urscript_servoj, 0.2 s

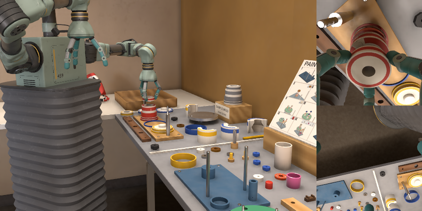R joints 118 41 -78 122 -103 130 130, 342 -170 370, 0 0 -100, 0 100 0, 142, tips 0 -82 147, 71 41 147, -71 41 147. L joints 82 91 -84 136 -126 107 51, 287 408 136, -1 0 -100, 77 64 0, 57, tips 0 36 146, 32 -18 146, -31 -18 146. Torso joints 381. Base. Camera 1159 -1138 473, -46 86 -21, 89 46 -2
servoj([2.0517, 0.7226, -1.3592, 2.1214, -1.7907, 2.2679, 2.2622]) # right
rq_move(0) # right
set_thumb([0.000, -0.082, 0.147]) # right
set_index([0.071, 0.041, 0.147]) # right
set_middle([-0.071, 0.041, 0.147]) # right
servoj([1.4264, 1.5795, -1.4728, 2.3655, -2.1964, 1.8674, 0.8874]) # left
rq_move(153) # left
set_thumb([0.000, 0.036, 0.146]) # left
set_index([0.032, -0.018, 0.146]) # left
set_middle([-0.031, -0.018, 0.146]) # left
set_torso([0.381])
set_base([0.000, 0.000, 0.0000])

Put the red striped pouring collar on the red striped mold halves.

servoj([1.4159, 1.5823, -1.4824, 2.3843, -2.2261, 1.8444, 0.9164]) # left
rq_move(179) # left
set_thumb([0.000, 0.023, 0.143]) # left
set_index([0.016, -0.009, 0.141]) # left
set_middle([-0.016, -0.009, 0.140]) # left
set_base([0.000, 0.000, 0.0006])
